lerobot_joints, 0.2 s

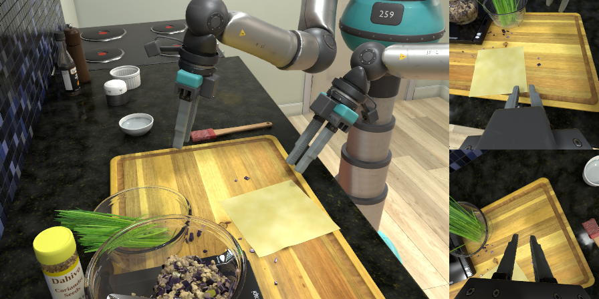R joints 59 -19 37 78 129 103 44, 528 -265 118, 17 -19 -97, -97 -20 -14, 25. L joints 76 26 -98 112 40 -60 61, 433 -69 64, 49 -38 -78, -62 -79 0, 21. Torso joints 329. Camera 1087 133 517, -74 -41 -53, -47 88 -2
{"right_j1.pos": 58.6, "right_j2.pos": -18.7, "right_j3.pos": 36.9, "right_j4.pos": 78.1, "right_j5.pos": 129.5, "right_j6.pos": 103.5, "right_j7.pos": 44.4, "right_grip.pos": 31, "left_j1.pos": 76.0, "left_j2.pos": 26.1, "left_j3.pos": -97.6, "left_j4.pos": 112.0, "left_j5.pos": 39.8, "left_j6.pos": -59.9, "left_j7.pos": 61.2, "left_grip.pos": 26, "t1.pos": 329.3}

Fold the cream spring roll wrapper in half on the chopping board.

{"right_j1.pos": 57.0, "right_j2.pos": -20.7, "right_j3.pos": 34.9, "right_j4.pos": 75.8, "right_j5.pos": 130.7, "right_j6.pos": 101.8, "right_j7.pos": 39.1, "right_grip.pos": 26, "left_j1.pos": 75.7, "left_j2.pos": 25.8, "left_j3.pos": -97.6, "left_j4.pos": 111.5, "left_j5.pos": 39.6, "left_j6.pos": -59.6, "left_j7.pos": 61.2, "left_grip.pos": 26, "t1.pos": 329.4}
